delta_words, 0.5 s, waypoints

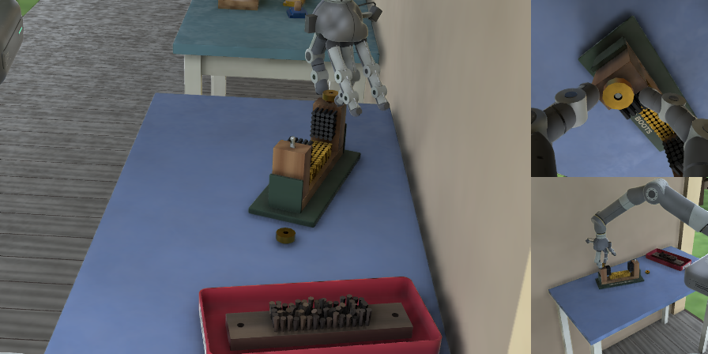R 148 577 1491, 1 100 0, 50 -1 -87, 40, tips 0 -33 176, 30 123 158, 0 31 178, -30 122 159. Camera 729, 2 46 89, 100 -4 0

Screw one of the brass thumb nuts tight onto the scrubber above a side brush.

R right 1 away 2 ccw 62 open 1t500500500i500501499m500500500r500503497
